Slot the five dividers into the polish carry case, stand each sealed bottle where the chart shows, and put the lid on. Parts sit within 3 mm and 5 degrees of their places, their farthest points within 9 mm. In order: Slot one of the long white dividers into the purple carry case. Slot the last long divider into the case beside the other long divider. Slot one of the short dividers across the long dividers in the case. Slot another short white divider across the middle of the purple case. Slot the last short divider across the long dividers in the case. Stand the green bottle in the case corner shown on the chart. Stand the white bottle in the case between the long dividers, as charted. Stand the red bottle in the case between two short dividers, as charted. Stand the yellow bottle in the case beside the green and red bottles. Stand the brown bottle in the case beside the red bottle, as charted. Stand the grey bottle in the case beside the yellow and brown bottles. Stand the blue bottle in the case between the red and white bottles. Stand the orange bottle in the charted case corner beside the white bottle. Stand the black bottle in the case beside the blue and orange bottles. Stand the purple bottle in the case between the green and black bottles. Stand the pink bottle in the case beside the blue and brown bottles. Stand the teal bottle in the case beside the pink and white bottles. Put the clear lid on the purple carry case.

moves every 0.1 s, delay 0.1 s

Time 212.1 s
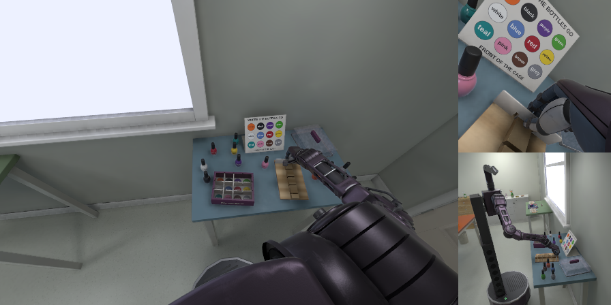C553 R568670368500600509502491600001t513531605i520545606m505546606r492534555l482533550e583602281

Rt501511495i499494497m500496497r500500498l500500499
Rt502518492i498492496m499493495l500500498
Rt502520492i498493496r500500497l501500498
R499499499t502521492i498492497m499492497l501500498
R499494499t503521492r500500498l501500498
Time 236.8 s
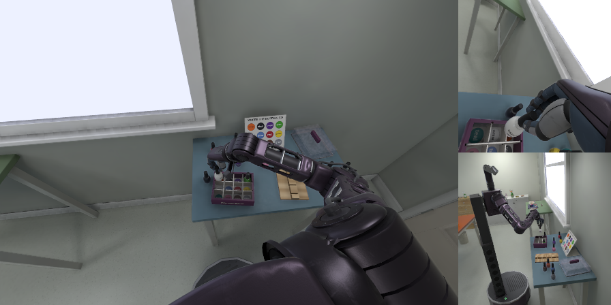C553 R487636334500600500416500554009t513528604i520551606m505550605r492536547l482535543e569602299

Rt501509498m500496499
hold
Rt501510497i499495499
Rt501509497
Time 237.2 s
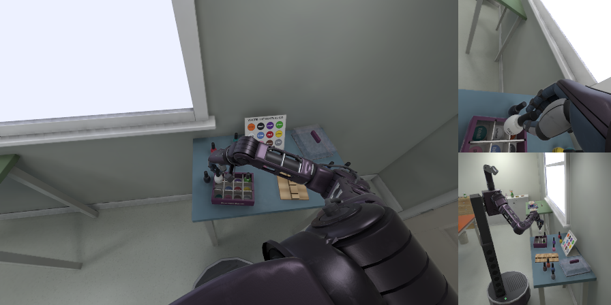C553 R488639334500600500416500554009t513528604i520551605m505550605r492536547l482535542e570602298

Rt501507498i499496499
Rt501506498m500497498
Rt500505499i499497499r500500501l500500501
R498499500t500504499m500498499r500499501
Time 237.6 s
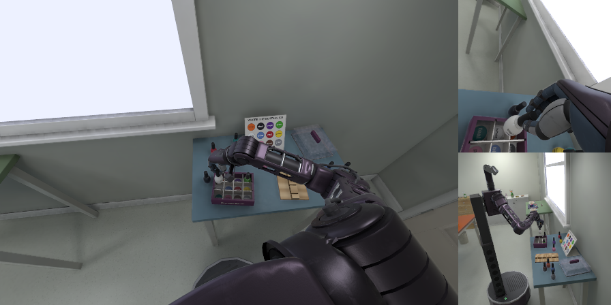C553 R488639334500600499416500554009t513528604i520551605m505550605r492536547l482535542e570602298

Rr500499502l500499502
Rt500506498
hold
R500500499
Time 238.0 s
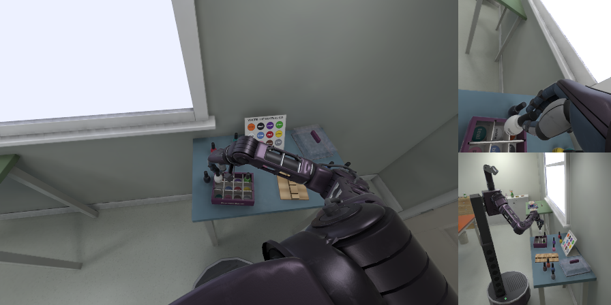C553 R487638334500600499416500554010t513528604i520551605m505550605r492535548l482535544e569602298

R500503499t501506498m500497499
R499510500t501507498i499496499r500500499
R499518500t501508498m500496499l501501499
R499525500i499495498m500495498
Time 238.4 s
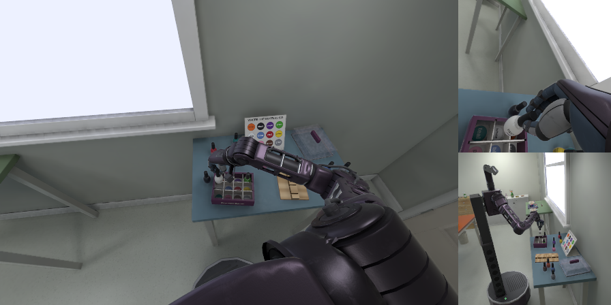C553 R488640334500600500416500554010t513528604i520551605m505550605r492535549l481534544e569603298

R499529499r499501499
R499531499m500496499l500500499
R500528499t501507498i500497499m499497499
R500523499
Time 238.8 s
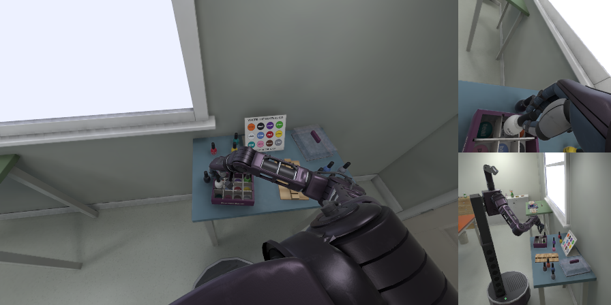C553 R487650334500600499416500554009t513528604i520550605m506549605r491536548l482535543e568606294

R499517499l500500501
R499512499r500499500
R499507500r500499501
hold
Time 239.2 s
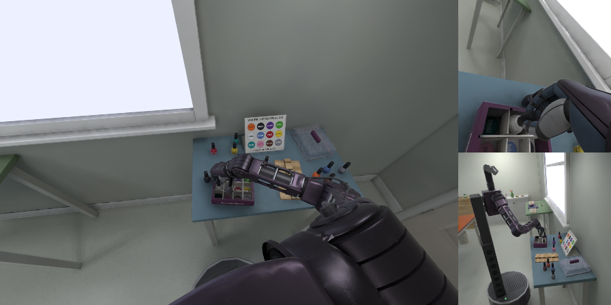C553 R488660334500600499416500554010t513528604i520551605m505549605r491536548l482535544e566608292

hold
Rt500505498m500498499
Rt500502500i500499500m500499500
Rt500499500i500501500m500501500
Rt500497500i500504500m500504500
Rt500496500i500504500m500505500
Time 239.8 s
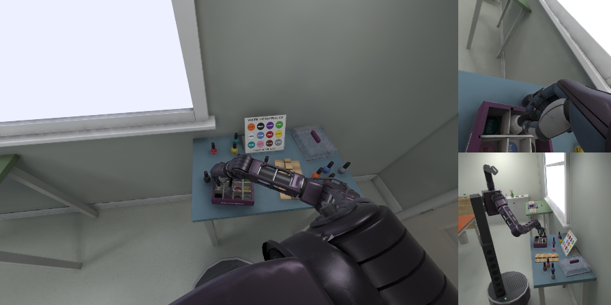C553 R487660334500600500416500554011t513527604i520551605m505549605r491535549l482535544e566609293

hold
Rt500499500m500503500r500500501l500500501
Rt500499500m500502500r500499504l500499503
R499498499t500498500i500503500m500503500
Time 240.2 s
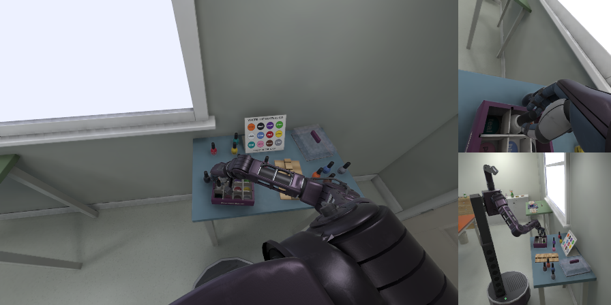C553 R488660334500600499416500554018t513524604i520555605m505554605r491535549l481535544e566609292

R499493499r500500503l501498503
R499487501t500498500r500500502l501499502
R498483511501502501500l501499502
R496484523503504503500i499500500r500500502
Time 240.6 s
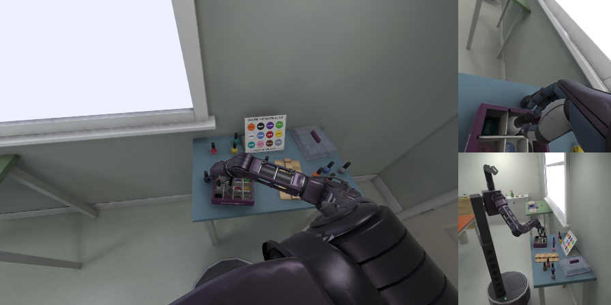C553 R487658334500600499416500554023t513522604i521558605m505557605r491535553l482533548e567608293

R494491537505507506500l500500502
R491497547507510508500r500500501
R491500553508512508500
R490501555509512508500r500499501
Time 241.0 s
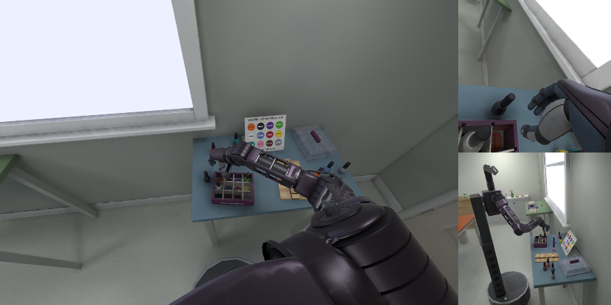C553 R484654351491599507423489563024t513521604i520558605m505557605r491534555l482533550e563608296

R490501554509512509500
R491501552509511508500
R492501545508510507500
R493501537507508505500
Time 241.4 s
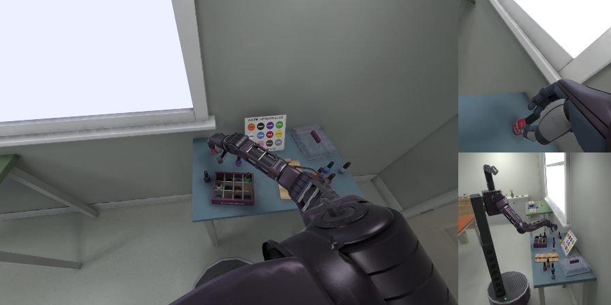C553 R481654374482596520436473572024t513521604i520558605m505557605r491534556l482533550e551610300

R495500526505505503500
R497499517502503502500
R498500509
hold
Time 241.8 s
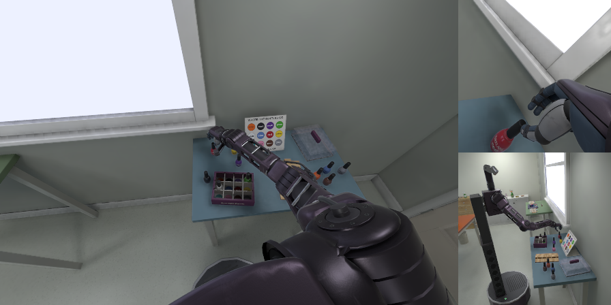C553 R479654384479594526443467575024t513521604i520558605m505557605r491534556l482533550e543609304

R499499499501500500500
hold
hold
R499504498
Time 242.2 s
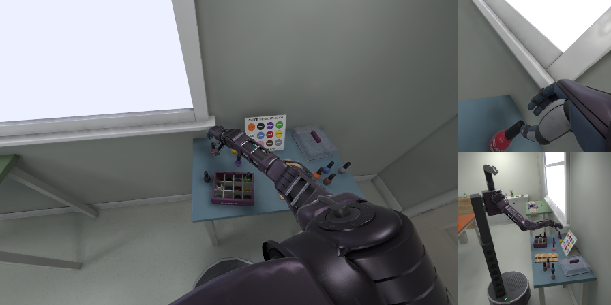C553 R479654385479594527443466575024t513521604i520558605m505557605r491534556l482533550e543608305

R499508497
R500512497
R500514498t500501500i500499500
R500513499t500505499i500498499m500498499r500500499l501500499
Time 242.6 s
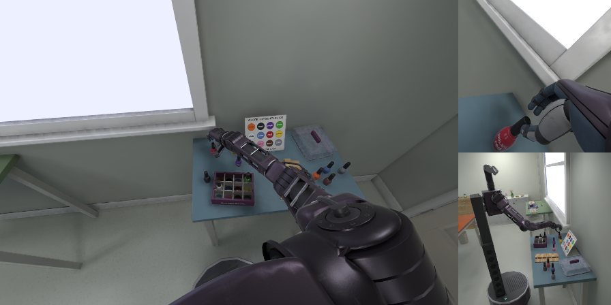C553 R479657384479594527443466575024t513521604i520558605m505557605r491534556l482533550e542609304

R499509499t500503500i500497500m501497500l501500500
R499505499t500503500i500499500m500498500
Rt501506499i500497500m500497499r500501498l500500498
Rt500501500i501500500m500499500r500500501l499500500
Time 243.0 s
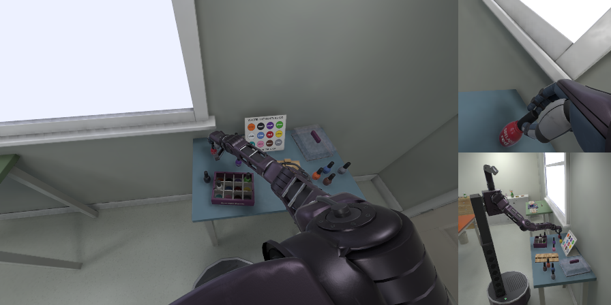C553 R479662384479594527443466575018t513525604i520555605m505555605r491534555l482533550e540609304

Rt500504499i500498499m500497499r500500499l500500499
Rt499497501i500497501m500496501r500500501l500500501
hold
Ri500497501m500502501
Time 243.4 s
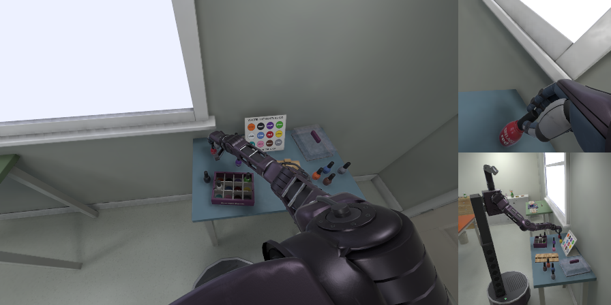C553 R479662384479594527443466575014t513526604i520553605m505552605r491534555l482533549e540609304

Rt500503499i500500499m500500499
Rt501506499i500500499m500499499r500500498l501500498
R500498499t501507499i500498499m500496499
R500493499m500496499r500500497
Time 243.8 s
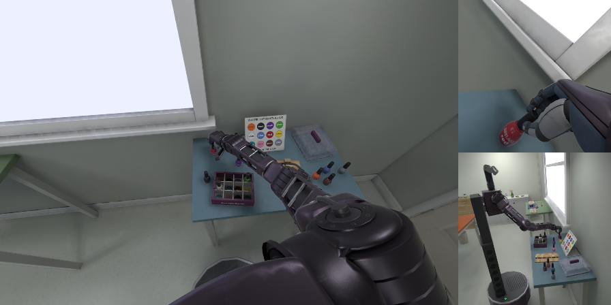C553 R479662384479594527443466575013t513527604i520552605m505552605r491534554l482533549e540609304

R500486498t500506499i499496499m500496499l500500498
R501477495t500507498r500500498
R504470490499499499500t500508498m500496499r500500498l500500498
R510467480498498499500t500509497i500496499r500500498l501501498
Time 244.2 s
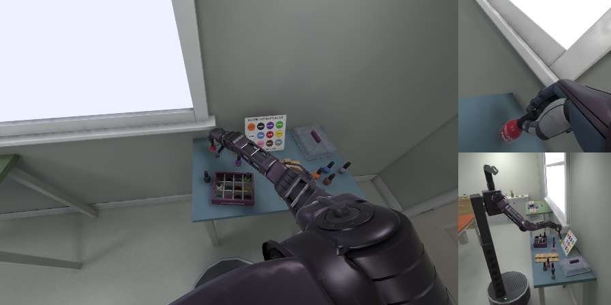C553 R479655383479594527443466575011t513527605i520551605m505551605r492534552l482533547e543609304

R516467470498498498500t500510497m500495498r500500498
R521472461498498498500i499495499r500500498l500501498
R523476455498498498500t500510497m500494498r500501498
R525480453497498498500
